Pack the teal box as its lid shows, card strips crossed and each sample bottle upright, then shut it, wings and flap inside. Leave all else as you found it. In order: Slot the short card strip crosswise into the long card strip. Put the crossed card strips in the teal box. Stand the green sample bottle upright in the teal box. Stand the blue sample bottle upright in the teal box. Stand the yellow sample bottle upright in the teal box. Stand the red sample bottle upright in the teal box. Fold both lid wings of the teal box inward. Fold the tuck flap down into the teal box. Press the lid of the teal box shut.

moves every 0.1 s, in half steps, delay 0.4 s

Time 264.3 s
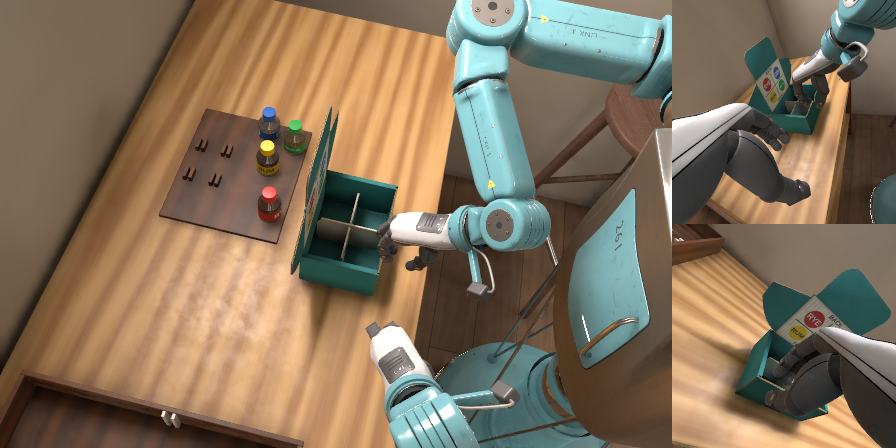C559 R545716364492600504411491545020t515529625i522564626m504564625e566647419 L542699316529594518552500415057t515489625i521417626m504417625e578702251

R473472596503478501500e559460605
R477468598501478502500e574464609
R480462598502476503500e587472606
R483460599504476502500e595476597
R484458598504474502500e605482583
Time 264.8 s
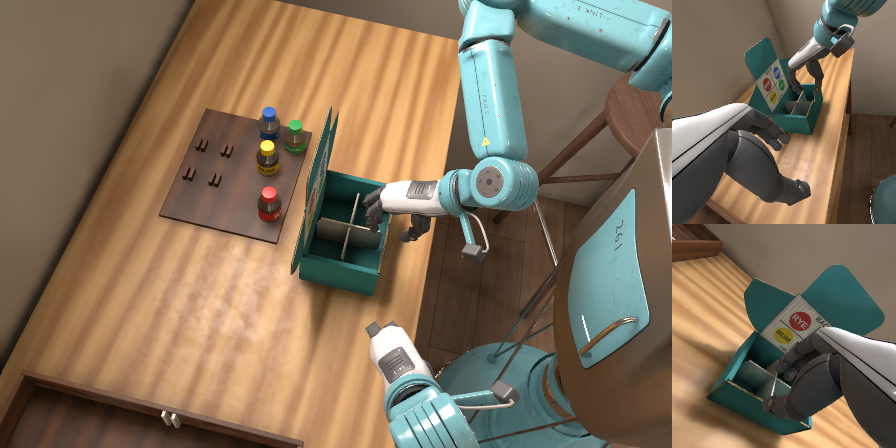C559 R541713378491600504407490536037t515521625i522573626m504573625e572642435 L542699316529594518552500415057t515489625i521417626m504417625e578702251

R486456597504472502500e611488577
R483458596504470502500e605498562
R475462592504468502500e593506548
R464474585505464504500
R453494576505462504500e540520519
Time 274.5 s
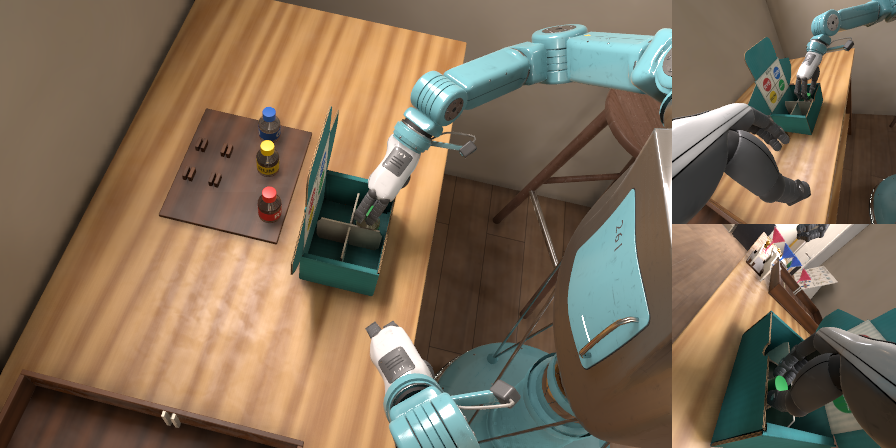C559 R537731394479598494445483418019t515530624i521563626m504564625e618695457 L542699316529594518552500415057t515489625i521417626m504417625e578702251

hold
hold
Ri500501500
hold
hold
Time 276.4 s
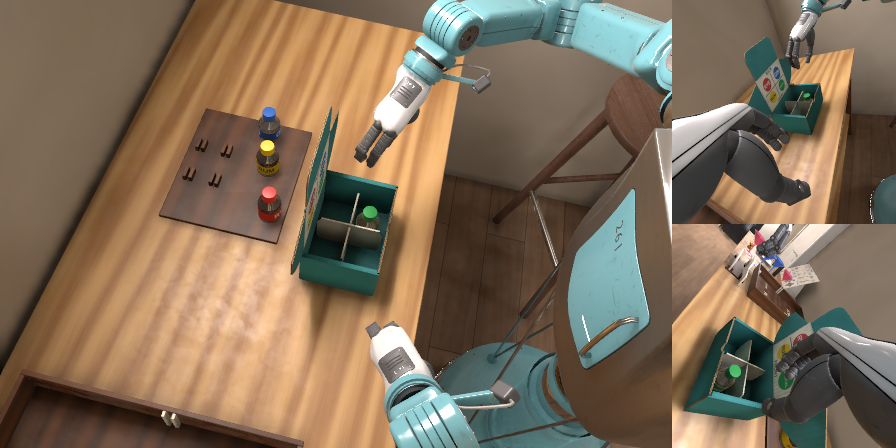C559 R536704411478597495440483422040t515519624i521574626m504574625e619681467 L542699316529594518552500415057t515489625i521417626m504417625e578702251

R416532555500518500500
R416554543502518499500
R417568535503516501500
R419574531501516502500
R423576529501514502500
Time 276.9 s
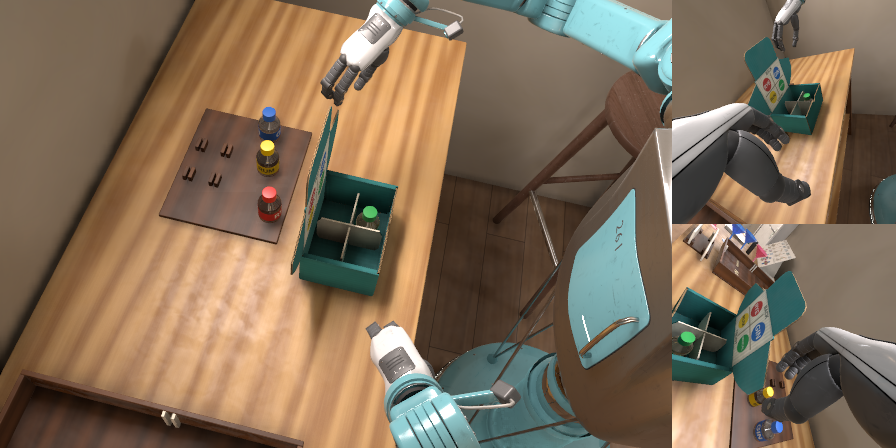C559 R522696432478598498428483432040t515519624i521574626m504574625e613677466 L542699316529594518552500415057t515489625i521417626m504417625e578702251

R426574526501514502500
R439562520503510501500
R455548516503508501500
R475526510
hold
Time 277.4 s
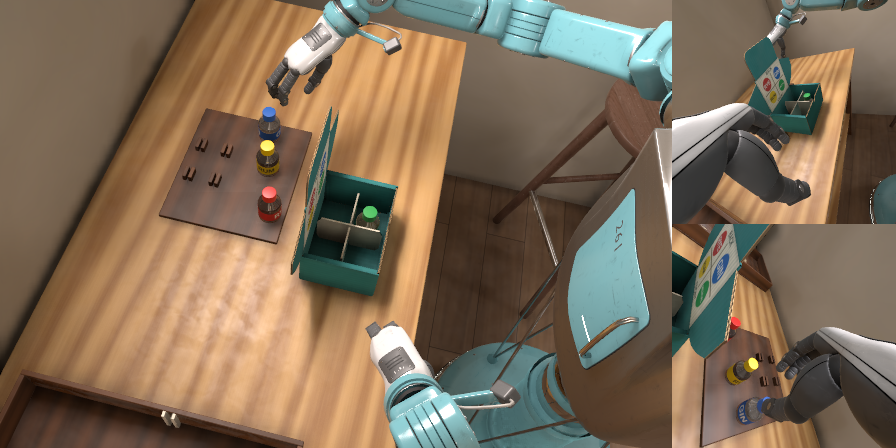C559 R501712442479598500419483443040t515519624i521574626m504574625e599681456 L542699316529594518552500415057t515489625i521417626m504417625e578702251

hold
hold
R500518500t501503500i500498500m500499500
R500534500t501508499i500495499m500497499
R500540500t500503500i500498500m500499500
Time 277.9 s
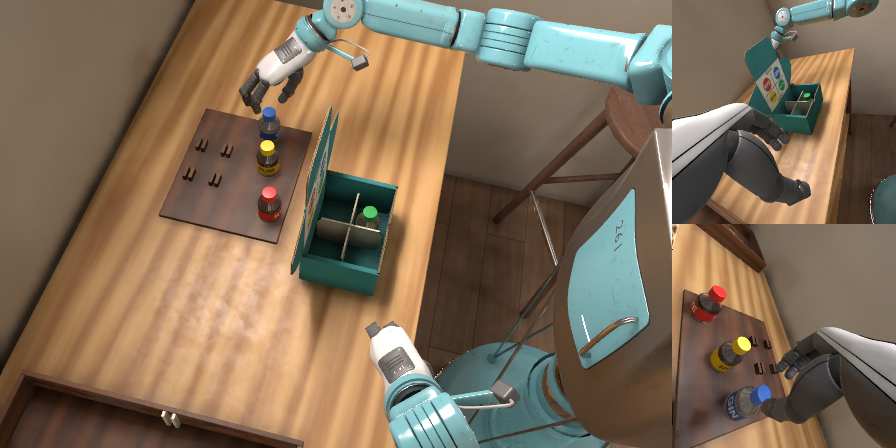C559 R491722446479598503416483448040t515519624i521574626m504574625e590681448 L542699316529594518552500415057t515489625i521417626m504417625e578702251

R499534503t500507499i500495499m500497500
R500522500t500498500i500501500m500499500
Ri500501500m500499500
hold
Rt500501500i500498500m500498500
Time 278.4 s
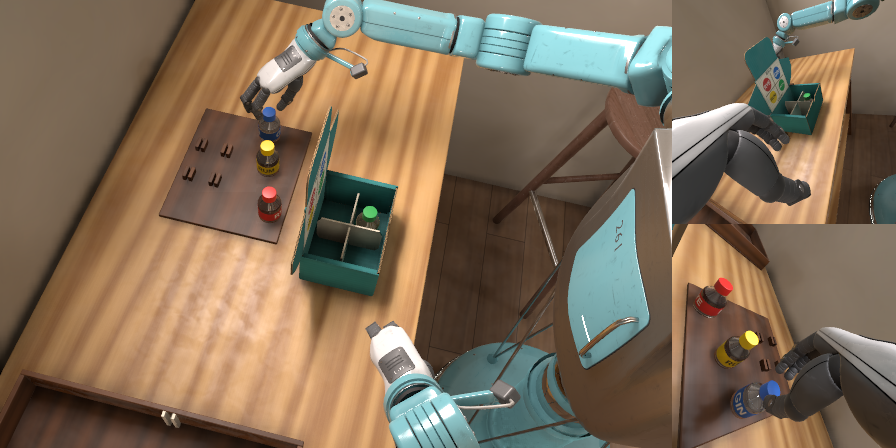C559 R491727446479598503416483448032t515524624i521571625m504573625e590683447 L542699316529594518552500415057t515489625i521417626m504417625e578702251

Rt500504500i500496500m500495500
Ri500496500
Rt500503500i500496500m500495500
Rt500503500i500496500m500495500
Rt500503500i500496500m500495500
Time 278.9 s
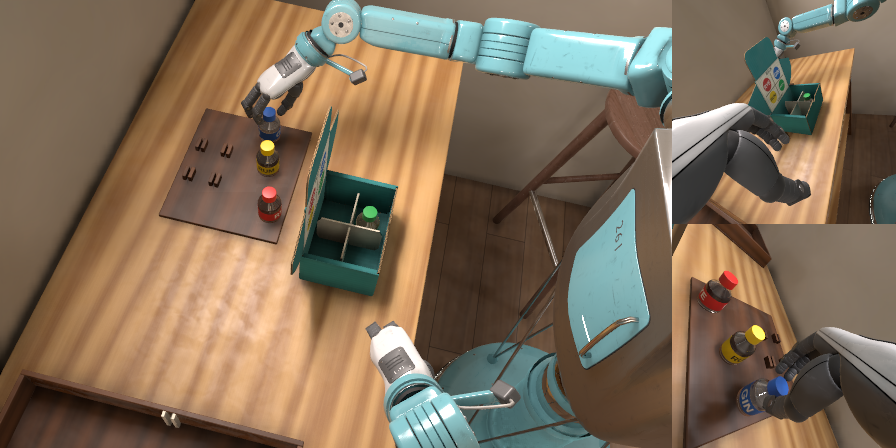C559 R491730446479598503416483448032t515524624i521570625m504570625e589684446 L542699316529594518552500415057t515489625i521417626m504417625e578702251

Rt500503500i500496500m500495500
Rt500498500i500495500m500500499
Ri500495500m500501499
Rt500504499i500499499m500498499
Rt501511498i499497499m500495500
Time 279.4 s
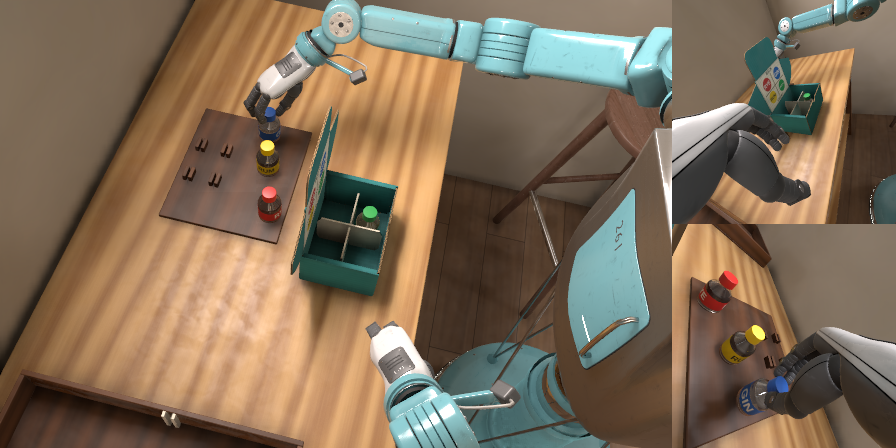C559 R491730446479598503416483448021t516528624i521564625m504563626e589684446 L542699316529594518552500415057t515489625i521417626m504417625e578702251

Rt501512498
Ri500495499m500496499
Rt500510498i500494498m500495498
hold
Rt500510497
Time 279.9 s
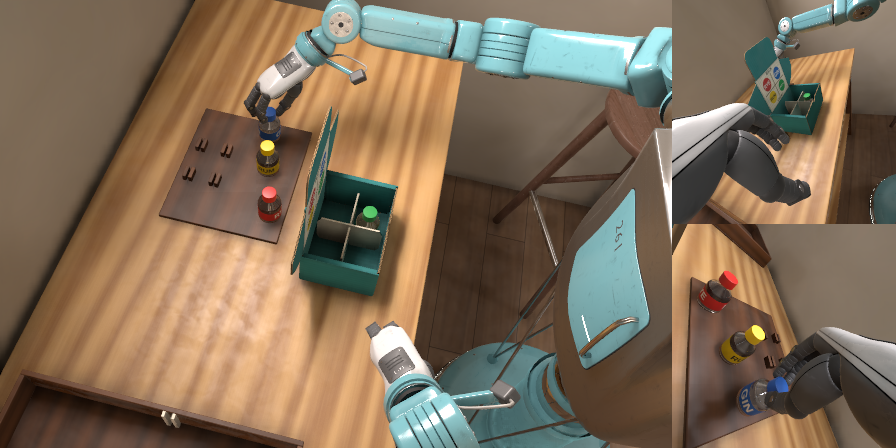C559 R491730446479598503416483448019t516529624i521562625m504562626e589684446 L542699316529594518552500415057t515489625i521417626m504417625e578702251

Rm501495498
hold
R500488500
R500466500
R513444501500498500500
R535430498500492500500
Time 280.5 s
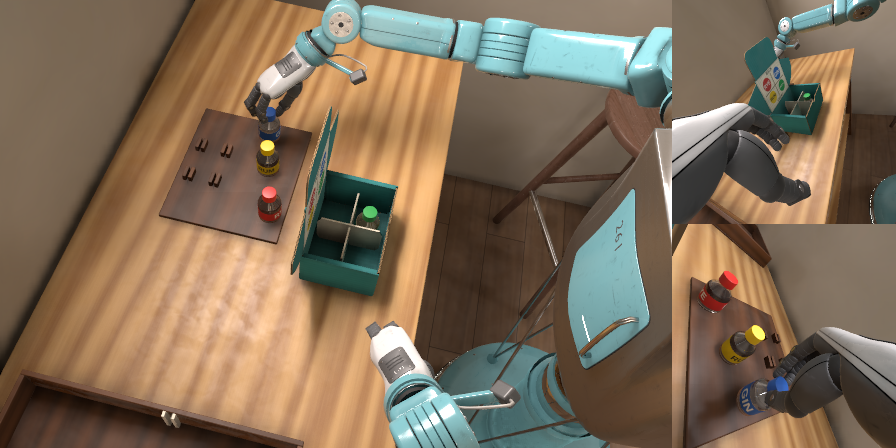C559 R491730446479598503416483448018t516529624i521561625m504562626e589684446 L542699316529594518552500415057t515489625i521417626m504417625e578702251

R559430498498488501500t500512497i499494498e556492554
R577440496498488501500t500513496i499493497m500494497e569492559
R588450491500488500500t501515496i499492497m500493497
R592454486500486500500
R593458480499486498500
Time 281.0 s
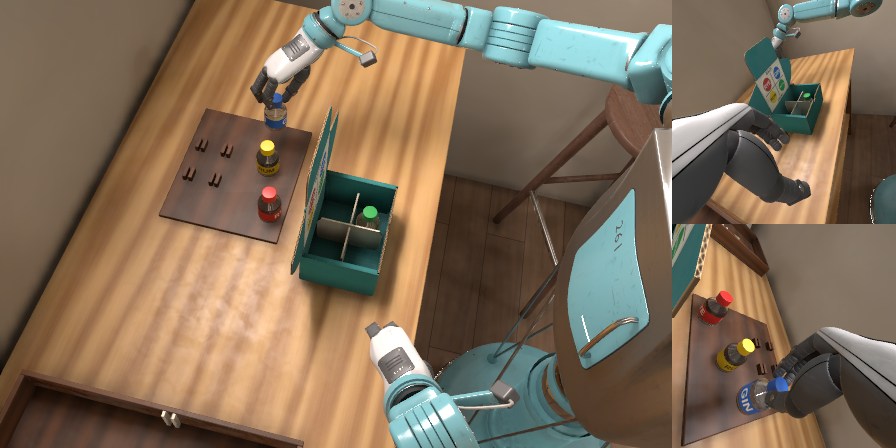C559 R495718445478598502418483445018t516529624i521561625m504562626e593682451 L542699316529594518552500415057t515489625i521417626m504417625e578702251

R592462471499484498500t500515496
R587470457499484498500
R576478441497482499500
R556488423497482499500
R530500409499482498500
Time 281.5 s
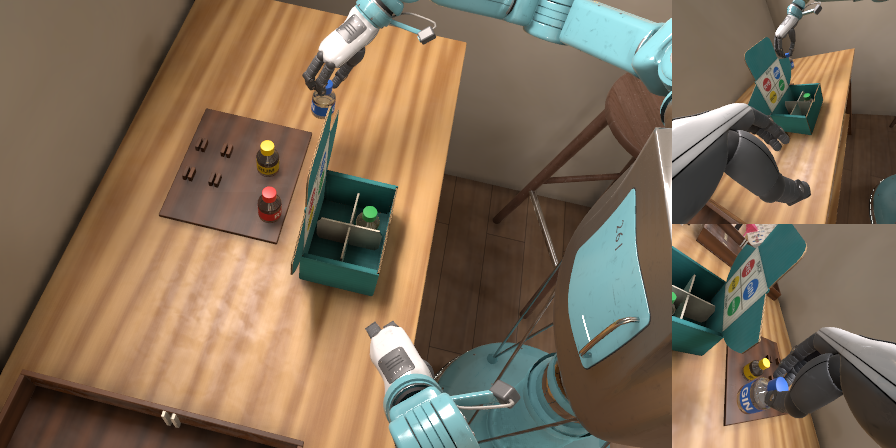C559 R518706442478597500425483436017t516529624i521561625m504562625e612680465 L542699316529594518552500415057t515489625i521417626m504417625e579702251

R506510402500484500500
R487518403500486500500
R473520407498488501500
R465520410497488499500
R466520422500490500500
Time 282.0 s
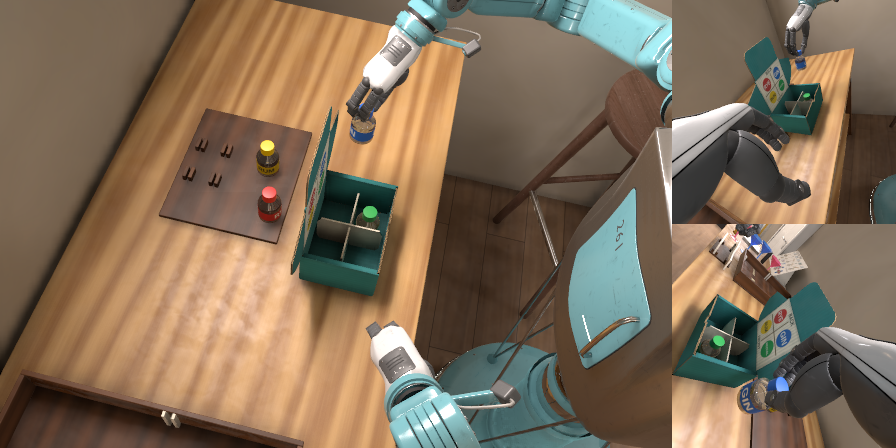C559 R533702423478598497436483425017t516529624i521561625m504562625e622678469 L542699316529594518552500415057t515489625i521417626m504417625e579702251

R471516440500494500500
R481510462500496500500
hold
hold
hold
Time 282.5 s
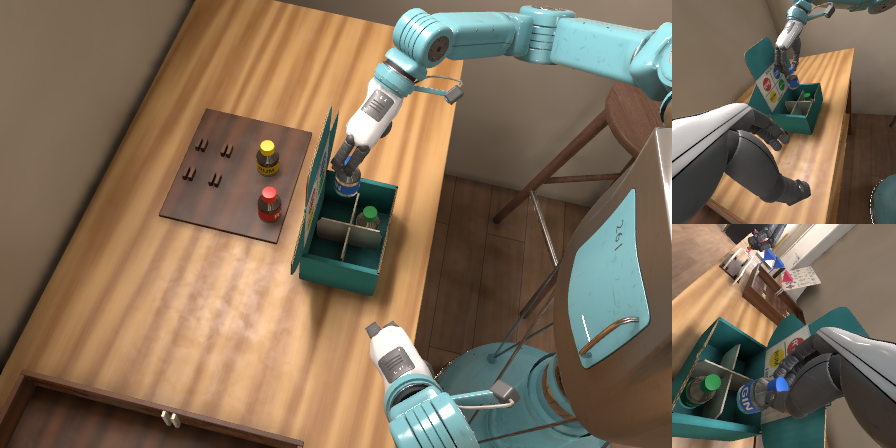C559 R526707402479598494443483419017t516529624i521561625m504562625e607686459 L542699316529594518552500415057t515489625i521417626m504417625e578702251

hold
R496518501498500501500
R493536500
R496550501
R498554501
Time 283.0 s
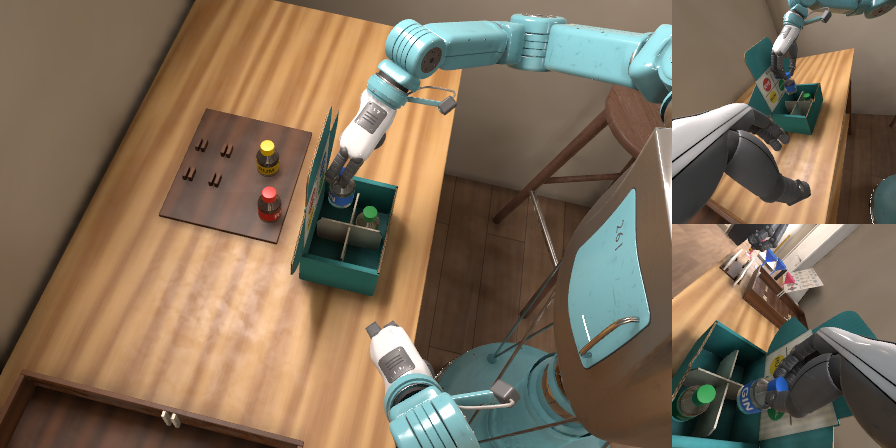C559 R524708397479598494445483418017t516529624i521561625m504562625e604688455 L542699316529594518552500415057t515489625i521417626m504417625e578702251

R500558500i500493498m501493497
R500556500
R499548498
R500538500
R500528500
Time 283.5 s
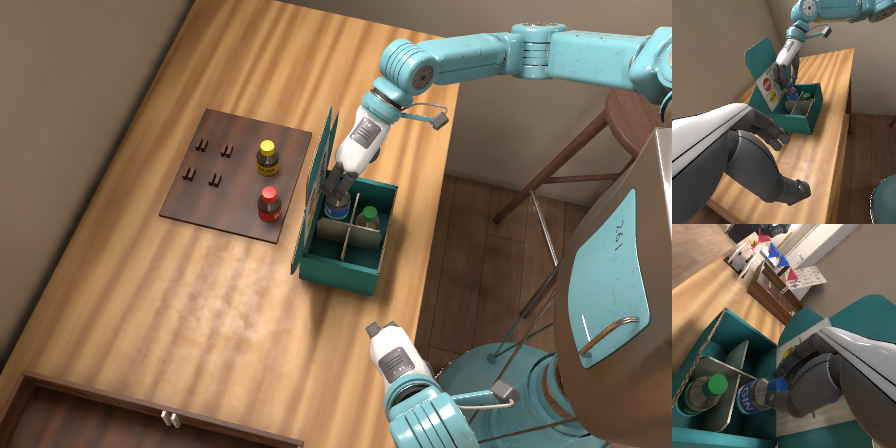C559 R523718397478597493445482418017t516529624i521561625m504562625e606691454 L542699316529594518552500415057t515489625i521417626m504417625e578702251

R500522500t499511497i500495499m500495498
R500510500t500504499i500498499m500498499
Rt500499500i500501500m500501500
R501500502t500499500i500501500m500501500
Rt500498500i500502500m500502500
